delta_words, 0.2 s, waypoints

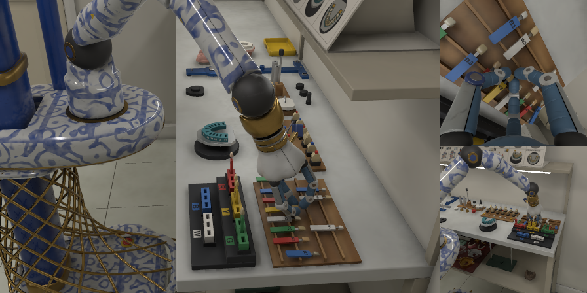R 154 570 726, 38 92 -1, 43 -19 -88, 8, tips 0 -13 146, 9 5 145, -11 7 146. Base. Camera 596, 0 52 86, 100 0 0

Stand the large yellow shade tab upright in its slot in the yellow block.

R left 4 up 14 near 3 tipaway 1 ccw 2 tipright 3 close 2t500502499i500500500m501498499
